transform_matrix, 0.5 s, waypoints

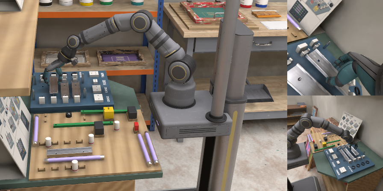R 606 -168 75, 0 0 -100, 100 1 0, 31, tips 13 16 104, 17 60 106, 3 60 106. Base. Camera 564 1674 969, -18 -87 -46, -98 18 5
matrix: -0.006 1.000 -0.002 0.606 1.000 0.006 0.004 -0.168 0.004 -0.002 -1.000 0.075; gripper: 0.031; thumb: 0.013 0.016 0.104; index: 0.017 0.060 0.106; middle: 0.003 0.060 0.106
base: 0.000 0.000 0.000

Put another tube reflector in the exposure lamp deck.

matrix: -0.005 1.000 0.007 0.606 1.000 0.005 -0.003 -0.169 -0.003 0.007 -1.000 0.063; gripper: 0.016; thumb: 0.014 0.031 0.102; index: 0.017 0.050 0.103; middle: 0.004 0.055 0.104
